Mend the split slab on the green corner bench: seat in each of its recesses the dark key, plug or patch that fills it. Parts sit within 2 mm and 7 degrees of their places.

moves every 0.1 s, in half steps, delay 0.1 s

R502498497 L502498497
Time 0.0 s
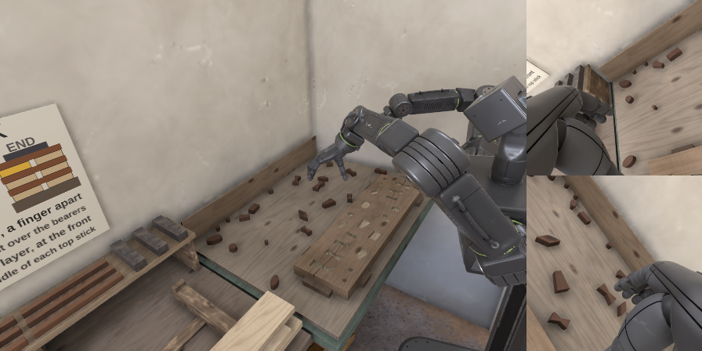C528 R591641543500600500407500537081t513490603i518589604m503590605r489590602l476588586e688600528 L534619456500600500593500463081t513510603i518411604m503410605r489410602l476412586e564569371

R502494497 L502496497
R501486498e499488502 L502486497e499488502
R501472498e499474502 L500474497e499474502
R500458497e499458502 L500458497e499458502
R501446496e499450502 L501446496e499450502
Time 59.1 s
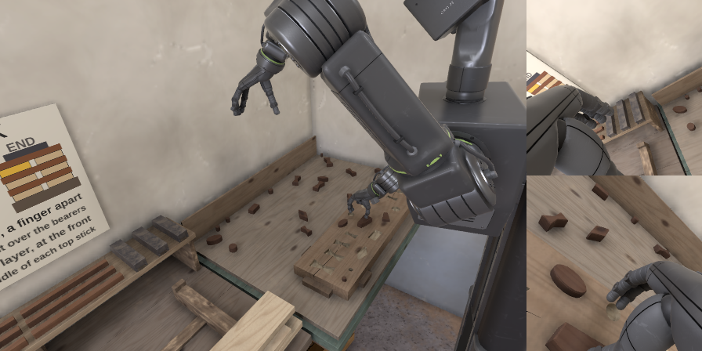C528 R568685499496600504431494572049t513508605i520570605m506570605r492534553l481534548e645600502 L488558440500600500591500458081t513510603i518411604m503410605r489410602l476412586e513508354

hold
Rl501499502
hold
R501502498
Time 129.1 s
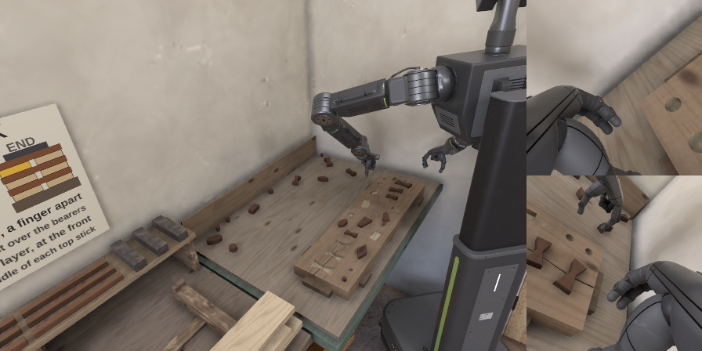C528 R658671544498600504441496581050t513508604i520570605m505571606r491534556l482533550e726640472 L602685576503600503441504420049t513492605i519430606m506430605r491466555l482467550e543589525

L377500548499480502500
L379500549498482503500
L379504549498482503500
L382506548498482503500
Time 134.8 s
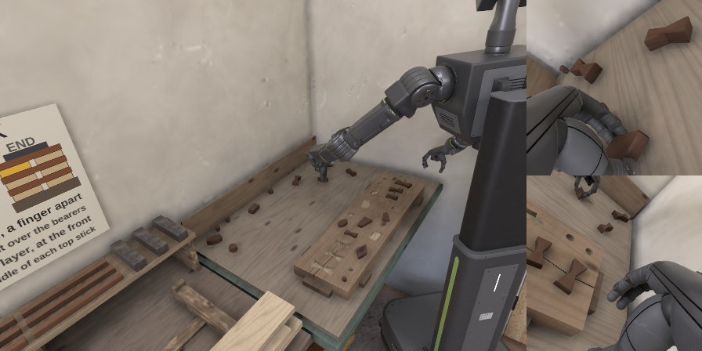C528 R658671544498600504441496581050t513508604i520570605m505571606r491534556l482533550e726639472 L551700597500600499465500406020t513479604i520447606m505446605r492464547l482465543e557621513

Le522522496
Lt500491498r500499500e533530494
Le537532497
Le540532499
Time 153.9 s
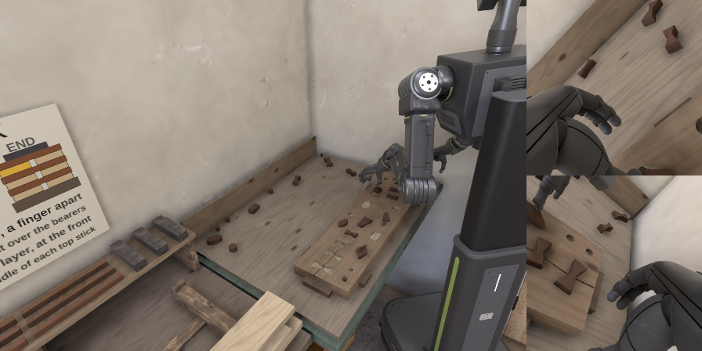C528 R658671544498600504441495581050t513508604i520570605m505571606r491534556l482533550e726639472 L596686550495600505577507437052t514495603i520430605m505430605r492466555l482467550e602639458

L500516497t499503499
Lt500492500
Lt500491501
Lt500490501
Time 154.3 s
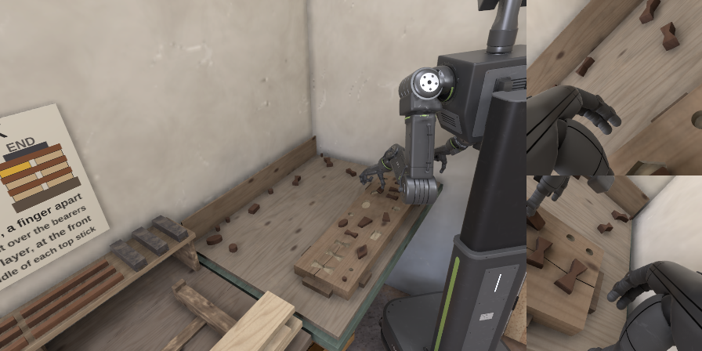C528 R659671543497600504441495581050t513508604i520570605m505571606r491534556l482533550e726639472 L596687549496600504577506436067t512509601i520430605m505430605r492466555l482467550e602639458

Lt500491501
Lt500491501
hold
Lt499493500
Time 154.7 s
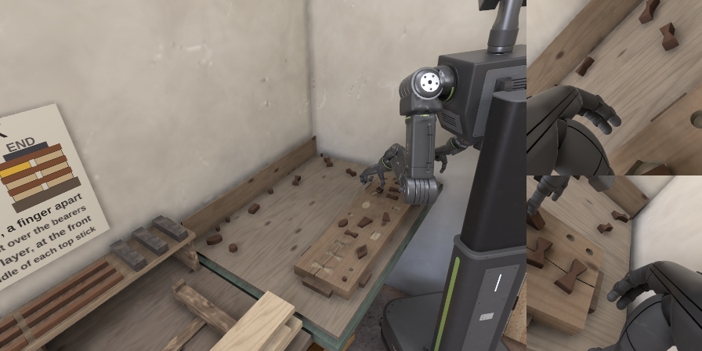C528 R659671543497600504441495581050t513508604i520570605m505571606r491534556l482533550e726639472 L597686549496600504577505436061t512503602i520430605m505430605r492466555l482467550e602639458

Lt499495500
L498506499t499495500
L503488492t499494500
L513478482500502503500t499494500
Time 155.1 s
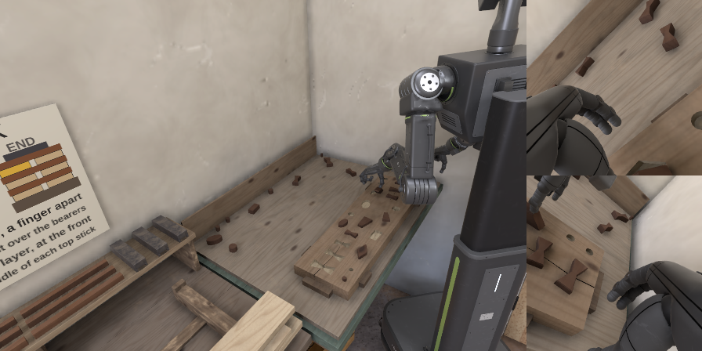C528 R659671543497600504441495581050t513508604i520570605m505571606r491534556l482533550e726639472 L597686549497600504577505436056t512498603i520430605m505430605r492466555l482467550e602639458

L533484472495506497500t500496501e503488475
L543496467491508491500t501498502
L536504474
hold
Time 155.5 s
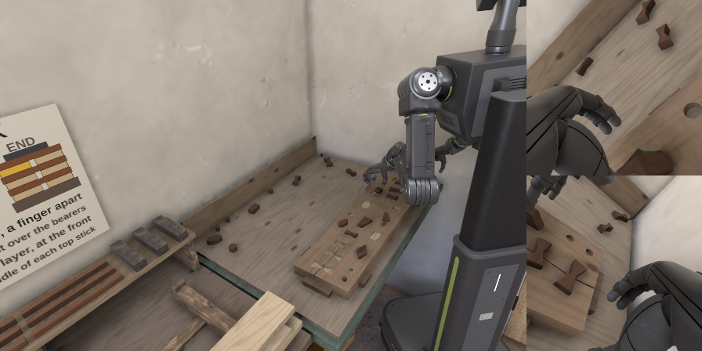C528 R658671544498600504441496581050t513508604i520570605m505571606r491534556l482533550e726639472 L601684545498600502575503434050t512493603i520430605m505430605r492466555l482467550e603637455

hold
hold
L500518500500500497500t500498500i500502500m500502500
L498536499t500495500i500505500m500505500
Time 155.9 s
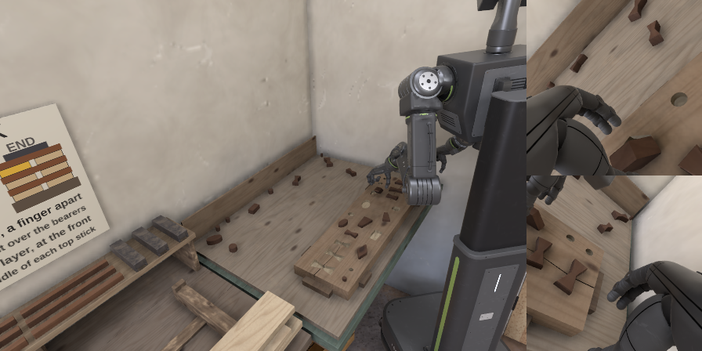C528 R658671544498600504441495581050t513508604i520570605m505571606r491534556l482533550e726639472 L603684543499600500575501433050t512492604i520430605m505430605r492466555l482467550e603637454

L498538499i500505500
L500528500t500495500i500505500m500505500
Lt500496500i500505500m500505500
L500506500t500496500i500505500m500505500
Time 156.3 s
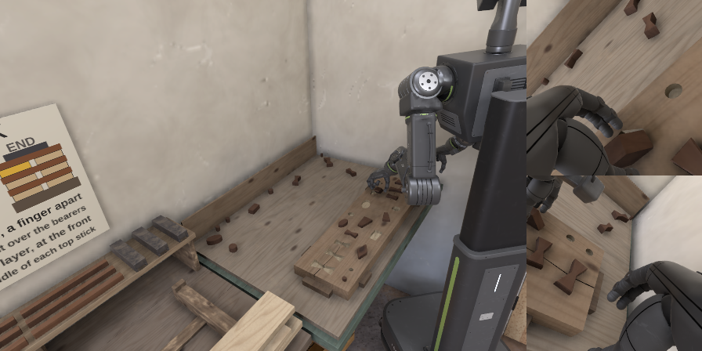C528 R658671544498600504441495581050t513508604i520570605m505571606r491534556l482533550e726639472 L603689543501600500575500433040t512487604i520435605m505434605r492466555l482467550e603637454

Lt500496500i500505500m500505500
Lt500496500i500504500m500505500
Lt500496500i500504500m500505500
Lt500496500i500504500m500505500
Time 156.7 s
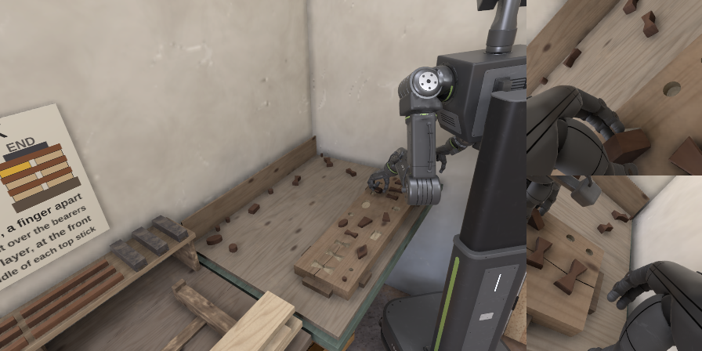C528 R658671544498600504441495581050t513508604i520570605m505571606r491534556l482533550e726639472 L603690543501600500575500433031t512484604i520440605m505440605r492466555l482467550e603637454

Lt500496500i500504500m500505500
Lt500495500i500504500m500505500
Lt500495500i500504500m500505500
Lt500500499i500504500m500501500
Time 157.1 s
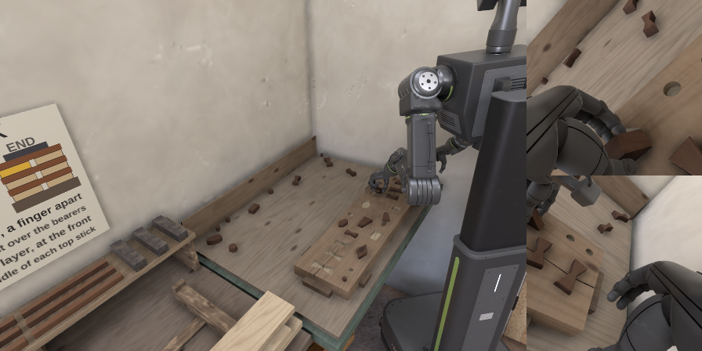C528 R658671544498600504441495581050t513508604i520570605m505571606r491534556l482533550e726639472 L603690543501600500575500433021t513479605i520445605m505446605r492466555l482467550e603637454

L501496498t500497499i500501500m500502499
L499490494t501491498i499503499m500504498r500500499l501500499
L496486482t501485496i499504498m500506497r500500497l501500498
L490486463t501485496i499505498
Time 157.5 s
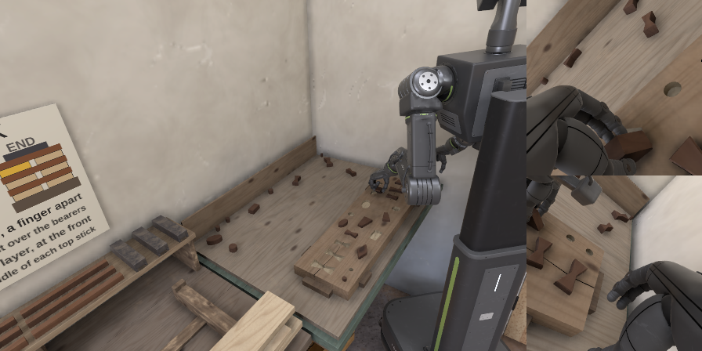C528 R658671544498600504441495581050t513508604i520570605m505571606r491534556l482533550e726639472 L603690543501600500575500433020t512479604i520447606m505447605r492466555l482467550e603637454

L486492448i499506498m500507497l500500498
L484502440i499507498r500500498l500500498e477466447
L487510449r500500498
L492514467r500500498l500500498
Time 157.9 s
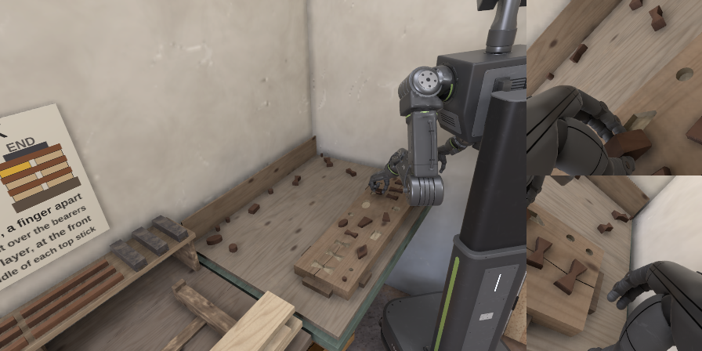C528 R658671544498600504441495581050t513508604i520570605m505571606r491534556l482533550e726639472 L601688537501600500575500433018t513477604i519446605m505447605r492466553l482467548e601632447

L496512485
Lr500500498l500499498
hold
L500502500
